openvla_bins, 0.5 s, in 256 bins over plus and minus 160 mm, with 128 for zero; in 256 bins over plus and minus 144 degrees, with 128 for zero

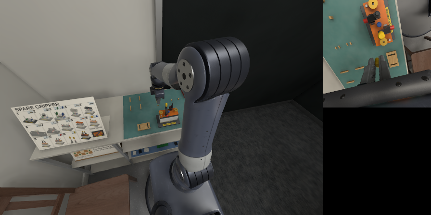R -21 -42 681, -2 59 80, 22 79 -58, 11. Base. Head -13 52. Camera 732, 1 -62 -79

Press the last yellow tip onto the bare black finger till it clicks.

195 122 111 129 128 128 18 128 128 128 128 128
